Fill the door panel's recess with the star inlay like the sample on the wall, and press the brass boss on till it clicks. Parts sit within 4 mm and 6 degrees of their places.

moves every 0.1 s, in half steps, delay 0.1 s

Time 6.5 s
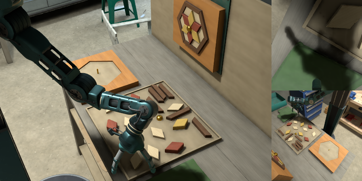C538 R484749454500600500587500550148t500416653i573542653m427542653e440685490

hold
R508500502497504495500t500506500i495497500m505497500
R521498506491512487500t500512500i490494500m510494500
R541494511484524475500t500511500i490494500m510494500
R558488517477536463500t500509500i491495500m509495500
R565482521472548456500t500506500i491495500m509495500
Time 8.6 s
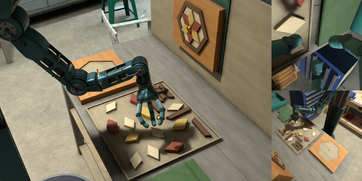C538 R505738498513574434480436425043t500465652i523513652m477513652e429699520

R504538617546562473500
R507538624550560476500t500503501
R506536628553558481500t500504499i495497498m505497498
R505532630554556485500t500511496i485491493m515491493
R506524626552550491500t500501501i502501501m498501501
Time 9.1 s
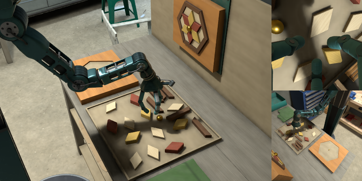C538 R506748531502594467431477431030t500473651i518511650m482511650e428699526

R506518619551544495500t500498502
R503510598542534497500t500495502
R502506571532524498500
R501502542519514499500
hold
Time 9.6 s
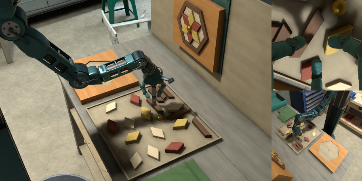C538 R507751555500600499414499449042t500471652i525514653m475514653e428699529

R499500504502502499500
hold
hold
R499508502
R498522508
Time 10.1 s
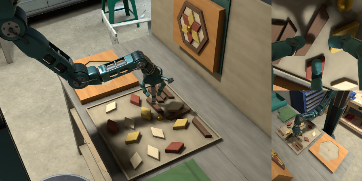C538 R507752555500600500414500449042t500471652i525515653m475515653e428699529

R497544512
R497562512
R496562507
R499548504
R500530500
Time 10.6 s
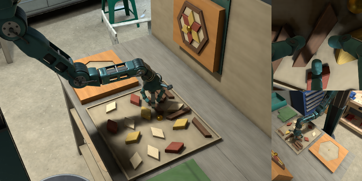C538 R506765558500600500414500449042t500471652i525515653m475515653e428699531

hold
hold
hold
Ri499499500m501499500
Rt500505500i495497500m505497500
hold
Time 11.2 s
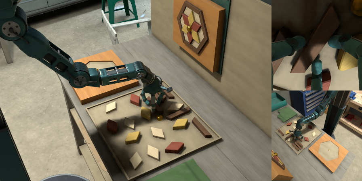C538 R506766557500600500414500449039t500472652i524514653m476514653e428699531

Rt500505500
Rt500502499i497498498m503498498
Rt500505498i493496497m507496497
Rt500506497i492495496m508495496
R500488500t500507498i492496497m508496497
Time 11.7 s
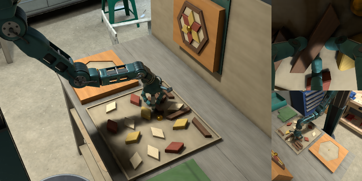C538 R506766557500600500414500449029t500474652i518511651m482511651e428699531

R500468500
R494446509500498500500
R485432519500494500500t500508497
R466438545500488500500
R446460573500480500500
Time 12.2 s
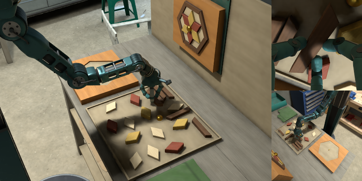C538 R503753562501600500416501446026t500474653i516509651m484509651e425700532

R428482595499472502500
R421494603499470502500
R419498605502470501500
R419500605502470501500
R421500605502470501500
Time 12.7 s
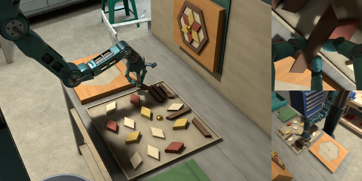C538 R483751587501600500432500426026t500474653i516509651m484509651e416703539

R421500605500470500500
R419500605500468500500
R419500605502468501500
R419500605501470502500
R419500605501470502500
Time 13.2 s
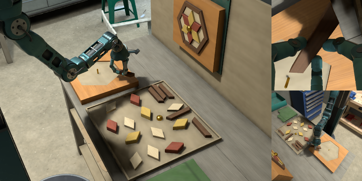C538 R462751614500600500455500411026t500474653i516509651m484509651e410702550

R421498605502470501500
R421498605502470501500
R419498605502470501500
R419500603502470501500
R426502594502472501500
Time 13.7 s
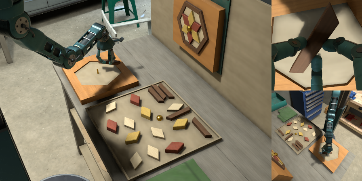C538 R441751641500600500481500402026t500474653i516509651m484509651e407694566

R439504581502476501500
R459514555502484501500
R478526527502492501500
R494528507
hold
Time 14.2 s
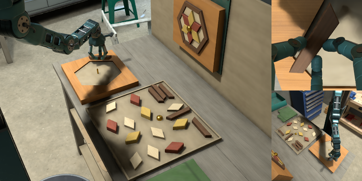C538 R432756654500600501493501400026t500474653i516509651m484509651e406685576

hold
hold
R500502500
R501510498509500498500
R503518495517500498500
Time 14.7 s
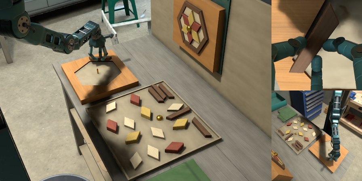C538 R432757654500600503493503400026t500474653i516509651m484509651e405686575

R503524490
R501520496506500500500
R500516500
R501512504
R502506509
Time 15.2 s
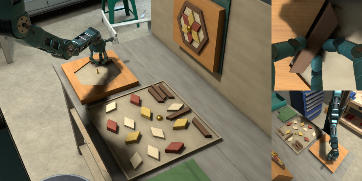C538 R432762653501600509493509401026t500474653i516509651m484509651e405689572

R501500511
hold
hold
hold
Rt500507498i497498499m503498499
Rt500503498i502501500m498501500
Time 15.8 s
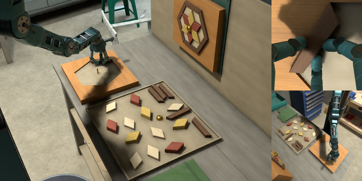C538 R432762655501600509493509401026t500474653i516509651m484509651e406688574

Rt500498499i507504501m493504501
Rt500497500i509505502m491505502
Ri509505502m491505502
Ri505503501m495503501
Ri501501500m499501500
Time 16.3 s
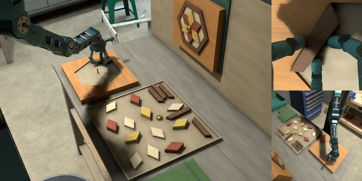C538 R432762655501600509493509401043t500471653i526515653m474515653e406688574

R500500500
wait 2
R500480500
R502456499
R514436485498500499500
R531428467
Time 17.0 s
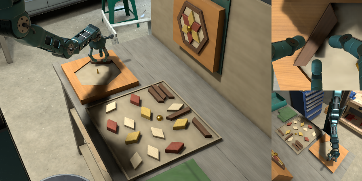C538 R433754654501600509494509401043t500471653i526515652m474515652e405690571

R556426442
R576432425498500499500
R587434413496500501500
R589434414496498501500
R587434413496498501500
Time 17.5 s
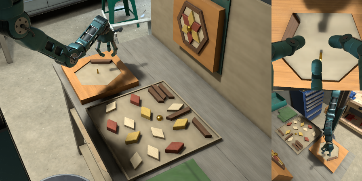C538 R452736636501600508494508400043t500471653i526515652m474515652e412695561

R587432413494500498500
R587432413
R589432414496500501500
R589434414
R588432416496498501500
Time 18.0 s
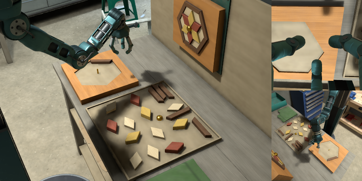C538 R474719613501600505494505400043t500471653i526515652m474515652e426690555

R586434415
R587432413496500501500
R587434413496500501500
R587434413496500501500
R581438418
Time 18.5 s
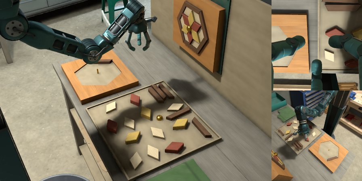C538 R496702591501600502495502400043t500471653i526515652m474515652e444678547

R573442426498500501500
R556454444
R539468463498500499500
R519486482
R506494493498500499500
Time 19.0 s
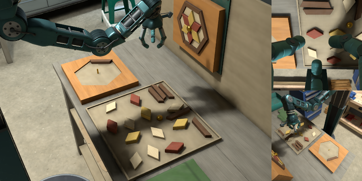C538 R509692578500600501495501400043t500471653i526515652m474515652e454666541

hold
R499500502
hold
R500506500
R500514500e500514500
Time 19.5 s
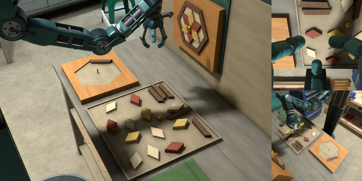C538 R509692578500600500495500400043t500471653i526515652m474515652e454666542

R500524500e500526500
R500532500e500534500
R500538500e500538500
R500548500e498546499
R500556500e496552499
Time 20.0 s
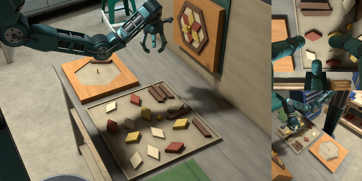C538 R509701578500600500495500400043t500471653i526515652m474515652e454675541

R500552500e498550499
R500546500e500546500
R500542500e500544500
R500544500e500544500
R500546500e500546500
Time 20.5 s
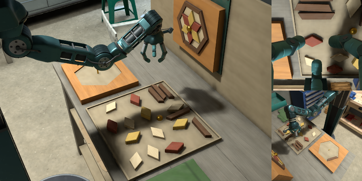C538 R509714577500600500495500400043t500471653i526515652m474515652e453687541

R500546500e500546500
R499544502e500544500
R499544502e500544500
R500542500e500544500
R498544499e500546500
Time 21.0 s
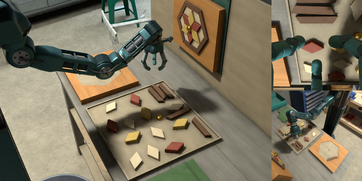C538 R509726578500600500495500400043t500471653i526515652m474515652e453699541

R500544500e500546500
R500546500e500546500
R500546500e500546500
R500546500e500546500
R500544500e500546500
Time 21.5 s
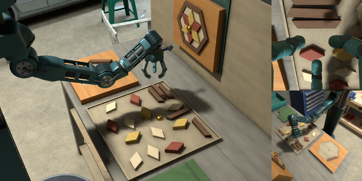C538 R509737578500600500495500400043t500471653i526515652m474515652e453711541

R500544500e500546500
R500544500e500546500
R500546500e500546500
R500548500e500546500
R500546500e500546500
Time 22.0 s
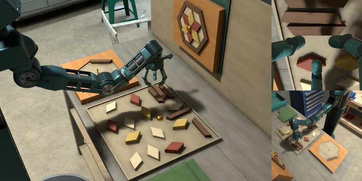C538 R509749578500600500495500400043t500471653i526515652m474515652e453723541

R500542500e500544500
R500534500e502540501
R500524500e502532501
R500516500
hold
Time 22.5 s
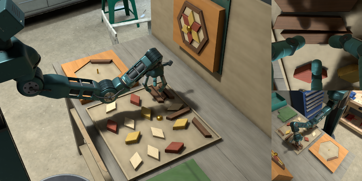C538 R509757578500600500495500400043t500471653i526515652m474515652e454731542

hold
R498502499
hold
hold
R498512499
R496524499
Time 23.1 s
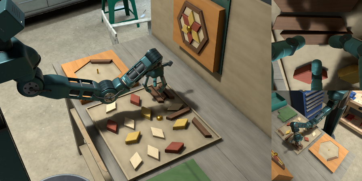C538 R509758578500600500495500400043t500471653i526515652m474515652e454732541

R498530499
R500528500
R500518500
hold
hold
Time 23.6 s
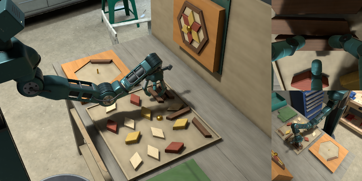C538 R509763577500600500495500400043t500471653i526515652m474515652e452735541

R495502497
R489504495
R484504492t500501499
R480504489i499500500
R480504489
R482502491
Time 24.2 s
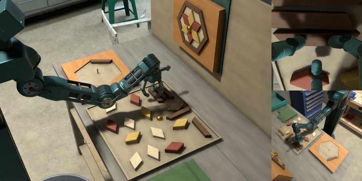C538 R506763576500600500495500400042t500472652i525515652m474515652e450739540

R491498496t500499501
R500494500
R509492504
R513492507
R509496504
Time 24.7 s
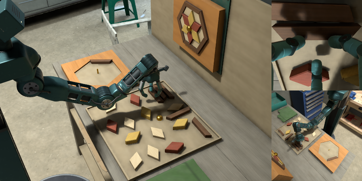C538 R505762575500600500495500400042t500471653i525514652m474515652e451738540

hold
R502500501
hold
Rt500497500i503501500m498501500
R503494497500504500500t500495500i505503500m496502500
R506488491500510500500
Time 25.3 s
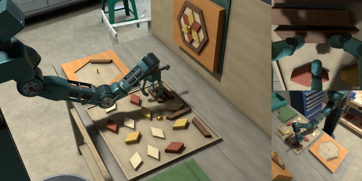C538 R506761576500600500494500400047t500468653i527516652m473516652e451737540

R514488479500522500500
R521496468500534500500
R531500454500550500500
R539500446500560500500
R539500446500558500500
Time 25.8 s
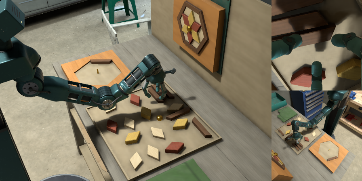C538 R512760567500600500460500408052t500466653i530517652m470517652e452738536

R533500455501550498500
R523502469501536498500
R513504481498522499500
R504504491498510499500
hold
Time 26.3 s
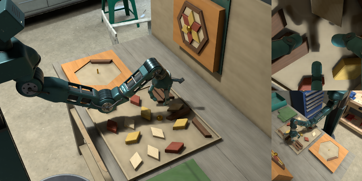C538 R518761559500600500436500423052t500466653i530517652m470517652e452738533

R500502500
R499500502500500500500
R499502502
R501512502
R501524502
R498528501
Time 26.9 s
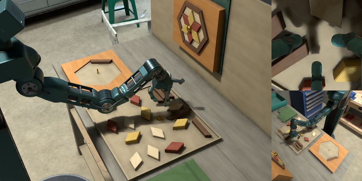C538 R518763559500600500435500424052t500466653i530517652m470517652e451739533

R492524498
R483514493
R474506489500496500500
R471500486500488500500
R473500487500480500500
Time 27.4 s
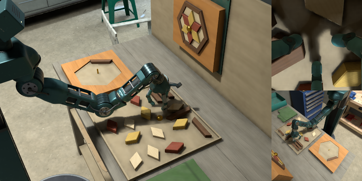C538 R513766558500600500438500421052t500466653i530517652m470517652e448745532

R479500501500478500500
R485500519499482502500
R488500530499484502500
R489500532500486500500
R491500535500486500500
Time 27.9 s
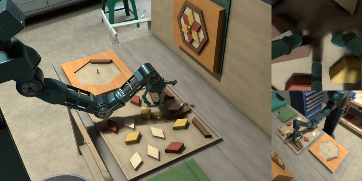C538 R509766562500600500452500412052t500466653i530517652m470517652e447745533

R491498535500486500500
R488498530500482500500
R485500525500480500500
R483500516500476500500
R482496506502476501500
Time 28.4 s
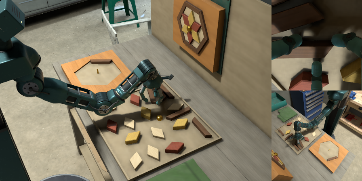C538 R506766569500600500467500406053t500466653i530517652m470517652e447745537

R488484499502484501500
R498474499
R500470506500504500500
R498474516499508502500
R495482526499512502500
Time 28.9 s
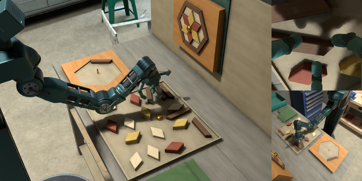C538 R504761570500600500471500404053t500466653i530517652m470517652e448742538

R494488531500514500500
R494494531500516500500
R494496531500516500500
R495496528500514500500
R496498524501510498500
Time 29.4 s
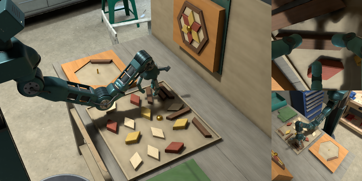C538 R503759578499600500459500409053t500466653i530517652m470517652e447741543

R498500514501506498500
hold
hold
hold
R501508496t500505500i496498500m504497500
R502518492
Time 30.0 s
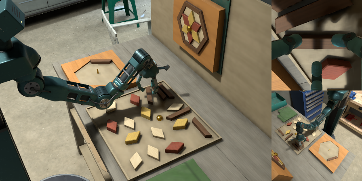C538 R503759580500600500457501410051t500467653i530517652m471517652e446742544

R502526492i496498500
R503526497t500504499i496498499m504497499
R501526498t500501500i498499500m501500500
R501524498
R500516500t500499500
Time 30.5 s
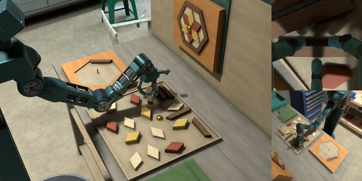C538 R503766578500600500457500410041t500472653i525514652m475514652e444745542

hold
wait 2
Rt500505500i496498500m504498500
hold
Rt500505500i496498500m504498500
Rt500502499i497498499m503498499
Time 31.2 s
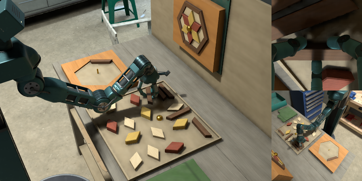C538 R503767579500600500457501410035t500475652i522513652m477513653e444746542

Rt500505498i493496497m508496497
Ri493496497m509495496
R500490500t500506498i493496497m509495496
R500472500
R497448505
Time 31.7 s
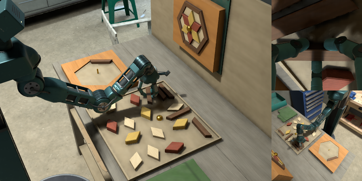C538 R503766579500600500457500410029t500478651i518511651m478513652e445745542

R488430515500498500500
R469434539499494502500
R449454567499490502500
R433478590498488501500
R422492600498486501500
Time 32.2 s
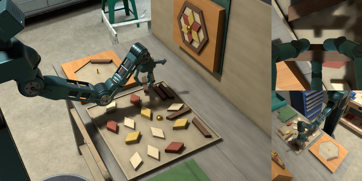C538 R496752588500600500461500408028t500479651i518510651m478513652e445739552

R419498603499484502500
R419500603501484502500
R421500603501486502500
R421500603500486500500
R421500603500484500500
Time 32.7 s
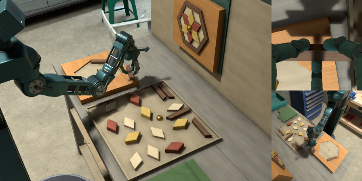C538 R475751615498600499473499404028t500479651i518510651m478513652e434738567

R421500603500484500500
R428502595501486502500
R438506579501488502500
R457516555502492501500
R476528529
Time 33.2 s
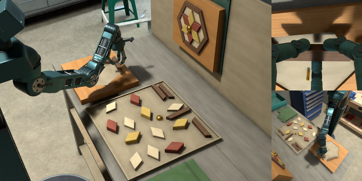C538 R457752638498600499486498401028t500479651i518510651m478513652e424734579

R492528508
R500516500
hold
hold
hold
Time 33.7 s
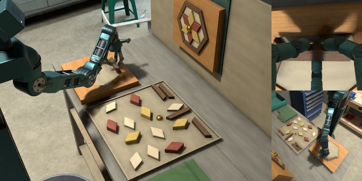C538 R455757641498600499486499401028t500479651i518510651m478513652e423736578

R502500501499500502500
R505504503501498504500
R503508503
R502512501499500502500
R498514501
R495514503
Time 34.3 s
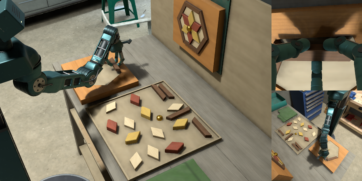C538 R456759641496600499487499401028t500479651i518510651m478513652e424736578

R495514503
R499512502500498500500
R507506506500492500500
R510502511500486500500
hold
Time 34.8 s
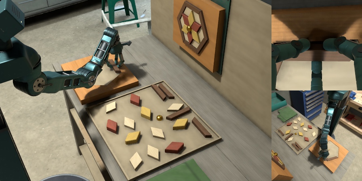C538 R456761642496600499490498400028t500479651i518510651m478513652e424735578

R503498505502496501500
hold
hold
R500500500t500502499
Rt500499500i499499500m506496498
